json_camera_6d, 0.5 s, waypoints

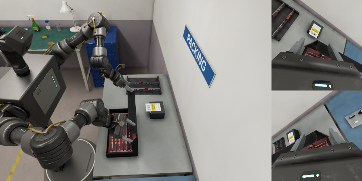R -24 222 883, 69 48 54, -18 83 -52, 80. L -41 -25 1124, 69 48 54, 27 52 -81, 80. Base. Camera 1086, 2 -70 -71
{"right": {"position": [-0.024, 0.222, 0.883], "rotation": [0.702, -0.263, -0.662, -0.179, 0.834, -0.522], "gripper": 0.080}, "left": {"position": [-0.041, -0.025, 1.124], "rotation": [0.669, -0.707, -0.227, 0.274, 0.519, -0.809], "gripper": 0.080}, "base": [0.000, 0.000, 0.000]}

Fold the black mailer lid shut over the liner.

{"right": {"position": [-0.020, 0.223, 0.882], "rotation": [0.699, -0.246, -0.672, -0.188, 0.843, -0.504], "gripper": 0.080}, "left": {"position": [-0.037, -0.026, 1.125], "rotation": [0.664, -0.715, -0.219, 0.282, 0.511, -0.812], "gripper": 0.080}, "base": [0.000, 0.000, 0.000]}
